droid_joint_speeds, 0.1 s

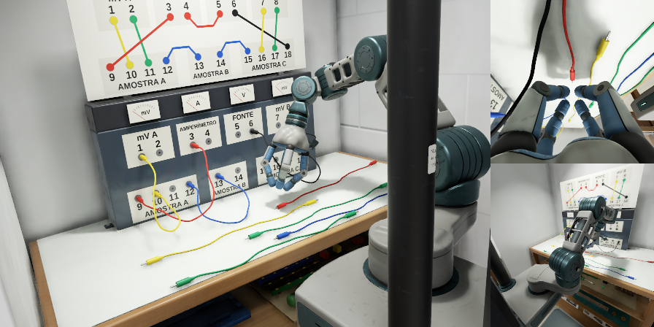R joints 77 -67 36 81 -59 59 -101, 505 -53 72, -7 46 -88, -79 51 33, 20, tips 0 -19 157, 19 0 158, 0 19 157, -20 0 158. Torso joints 582. Base. Camera -341 549 441, 83 -49 -28, -53 -84 -10

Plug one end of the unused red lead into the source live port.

[0.37, -0.45, 0.30, -0.30, 0.04, -0.03, 0.04, 0.88, 0.000, 0.000, 0.000, 0.000, 0.000, 0.000, 0.000, 0.000, 0.000, 0.000, 0.000, 0.000, 0.008, 0.000, 0.000, 0.00]
